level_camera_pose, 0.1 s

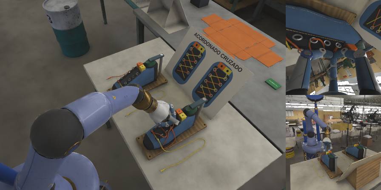R 134 712 405, 67 74 -2, 72 -64 27, 0, tips 0 -10 133, 9 5 133, -3 2 133. Base. Camera 856, 0 79 61, 100 0 0
R534678351567574498572436527000t500500500i500500500m500500500 B500500500

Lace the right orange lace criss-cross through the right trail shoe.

R533678352t500504498i497499498m504497497
